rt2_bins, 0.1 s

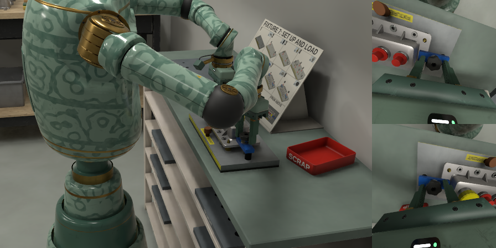R 433 -154 78, 1 0 -100, -48 88 0, 44. L 407 101 80, -1 1 -100, -15 99 1, 44. Base. Camera 90 -1375 691, 13 90 -42, 99 -13 3

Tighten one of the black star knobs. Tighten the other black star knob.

0 128 128 128 128 128 128 153 128 128 128 128 128 128 153 128 128 128
